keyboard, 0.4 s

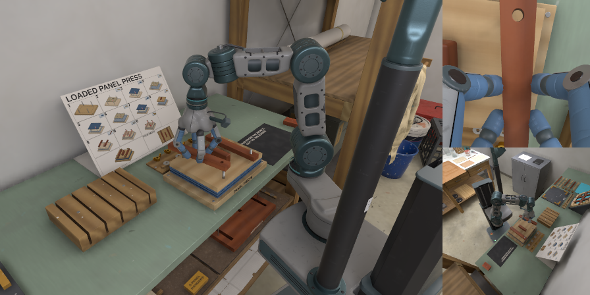R -62 527 791, -1 100 0, -97 -1 -23, 40, tips 0 -29 156, 31 0 157, 0 30 157, -30 0 157. Base. Camera 666, 1 54 84, 100 -2 0

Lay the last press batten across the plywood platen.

> d9 r1 w13 e5 l1 x14
